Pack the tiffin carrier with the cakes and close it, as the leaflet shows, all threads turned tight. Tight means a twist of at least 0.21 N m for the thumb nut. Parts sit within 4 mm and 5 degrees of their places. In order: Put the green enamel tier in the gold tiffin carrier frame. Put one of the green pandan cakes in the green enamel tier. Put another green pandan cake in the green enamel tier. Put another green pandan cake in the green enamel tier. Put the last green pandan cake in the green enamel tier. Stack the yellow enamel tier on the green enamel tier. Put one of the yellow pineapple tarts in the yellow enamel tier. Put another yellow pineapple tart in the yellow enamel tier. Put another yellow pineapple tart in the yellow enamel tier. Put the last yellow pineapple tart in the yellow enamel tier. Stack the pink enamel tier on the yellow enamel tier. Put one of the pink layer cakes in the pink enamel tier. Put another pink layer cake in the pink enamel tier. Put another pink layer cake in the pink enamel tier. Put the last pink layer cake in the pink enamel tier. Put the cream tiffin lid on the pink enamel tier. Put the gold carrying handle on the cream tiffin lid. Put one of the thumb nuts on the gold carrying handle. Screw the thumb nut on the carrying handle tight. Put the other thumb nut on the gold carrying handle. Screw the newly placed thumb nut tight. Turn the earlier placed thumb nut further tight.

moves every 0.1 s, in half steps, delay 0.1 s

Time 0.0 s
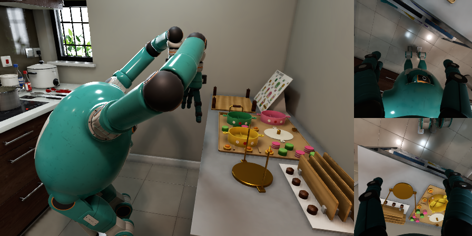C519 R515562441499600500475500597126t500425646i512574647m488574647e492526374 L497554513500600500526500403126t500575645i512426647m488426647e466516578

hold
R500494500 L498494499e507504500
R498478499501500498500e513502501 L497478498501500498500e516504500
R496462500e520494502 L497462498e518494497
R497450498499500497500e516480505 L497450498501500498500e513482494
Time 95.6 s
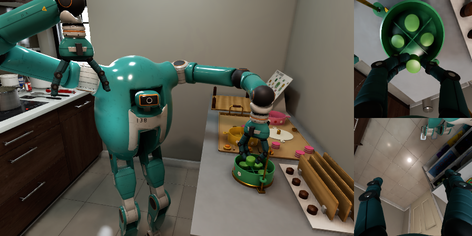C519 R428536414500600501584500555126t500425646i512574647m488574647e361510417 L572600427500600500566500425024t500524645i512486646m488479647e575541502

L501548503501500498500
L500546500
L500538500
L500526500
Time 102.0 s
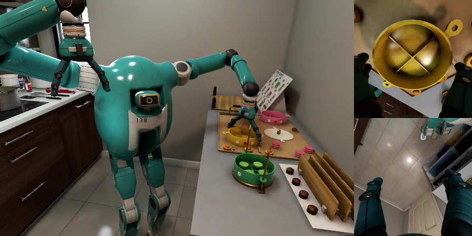C519 R428536414500600501584500555126t500425646i512574647m488574647e361510417 L589613508499600500558501419126t500593634i512408635m488408635e576525575

Lt500492505i500505504m500504503
Lt500484510i500513509m500512508
Li500513509m500512509
Lt500489507i500513508m500512508
Lt500502499i500502501m500504502
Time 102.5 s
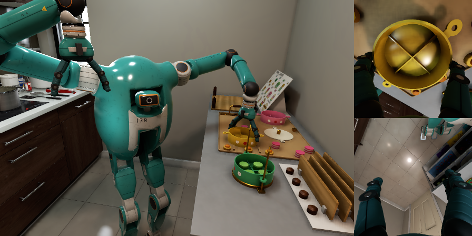C519 R428536414500600501584500555126t500425646i512574647m488574647e361510417 L590612508499600500558500419126t500582641i512417642m488416641e576525575

Lt500492503i500509503m500506502
Lt500479507i500517506m500513504
L500502500t500469509i500523507m500519506
L500498500t500471509i500523508
L500476500m500519507
L501448498500502500500
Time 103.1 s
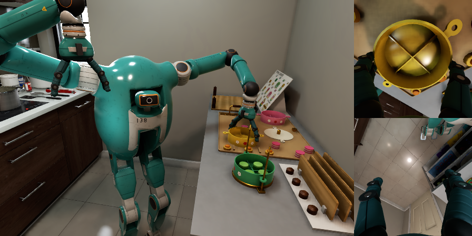C519 R428536414500600501584500555126t500425646i512574647m488574647e361510417 L589612508499600500558501419126t500580642i512419642m488419642e576525575

L503424490498512499500i500524508
L504412481498522499500
L508410472501530498500
L511418462501534498500
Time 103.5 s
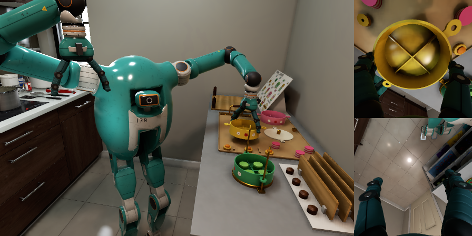C519 R428536414500600501584500555126t500425646i512574647m488574647e361510417 L590597506500600499551500414126t500580642i512418642m488418642e574522577

L513424452500536500500e518504462
L513428444500536500500
L511432439500536500500
L509438435500536500500
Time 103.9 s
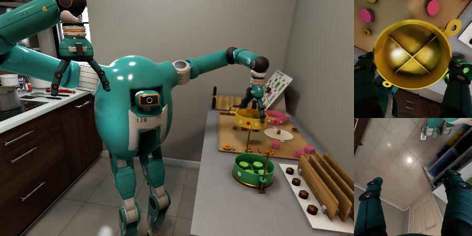C519 R429536414500600501584500555126t500425646i512574647m488574647e361510417 L592580496500600500527500404126t500580642i512418642m488418642e578522569

L505444430501534498500
L496450425501534498500
L488458420500536500500
L480468418498536499500
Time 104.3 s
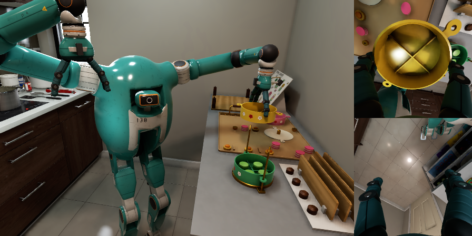C519 R429536414500600501584500555126t500425646i512574647m488574647e361510417 L593568481500600501500501400126t500580642i512418642m488418642e583525553

L474478416498536499500e501498417
L469484416498536499500
L465490418498536499500
L463496419500534500500
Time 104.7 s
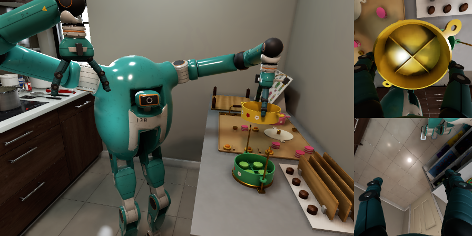C519 R429536414500600501584500555126t500425646i512574647m488574647e361510417 L587563463500600500472500404126t500580642i512418642m488418642e583525534

L460498420500534500500e481486423
L460500420498536499500e477482425
L462506421498536499500e475496426
L465518427498534499500e474508431
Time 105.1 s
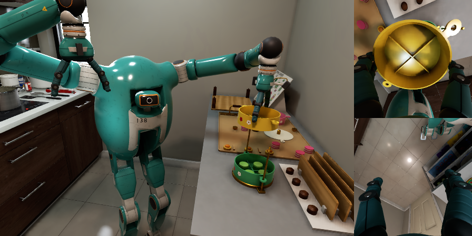C519 R429536414500600501584500555126t500425646i512574647m488574647e361511417 L579562445500600500447500415126t500580642i512418642m488418642e579524516

L477530453498528499500
L489540479500520500500
L499528495500510500500
hold
